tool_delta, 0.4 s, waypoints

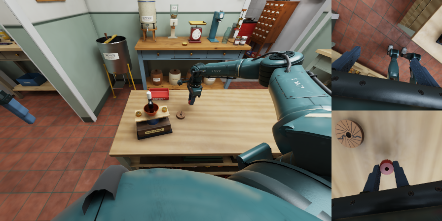R 162 466 537, 0 100 1, -13 -1 99, 29. L -421 227 167, 0 100 0, 92 0 39, 110. Base. Head -23 46. Camera 527, 0 72 70, 100 0 0

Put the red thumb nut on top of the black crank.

R566459440500500415489 L500500500 B500500500 E500500
